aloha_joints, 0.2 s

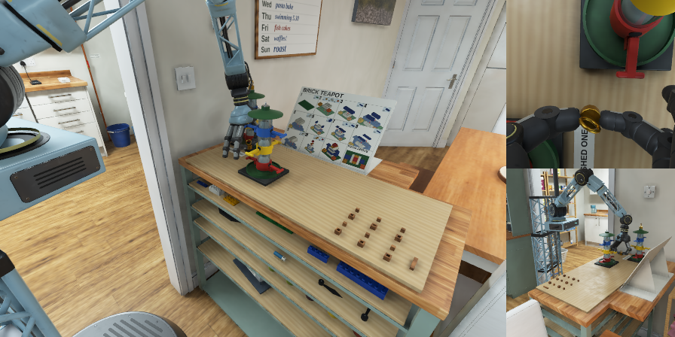R joints 31 53 29 97 -52 48 -133, 727 -188 65, -7 -21 -97, -95 32 -1, 19, tips 0 -23 157, 30 97 175, 0 19 159, -30 104 172. Torso joints 634. Camera -103 -609 471, 79 38 -48, 44 -90 1
[0.549, 0.922, 0.514, 1.699, -0.902, 0.846, -2.327, 0.12, 0.000, -0.023, 0.157, 0.030, 0.097, 0.175, 0.000, 0.019, 0.159, -0.030, 0.104, 0.172, 0.634]

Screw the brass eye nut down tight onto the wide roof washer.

[0.534, 0.855, 0.547, 1.755, -0.958, 0.891, -2.390, 0.03, 0.000, -0.008, 0.149, 0.030, 0.095, 0.176, 0.000, -0.005, 0.145, -0.030, 0.097, 0.175, 0.635]
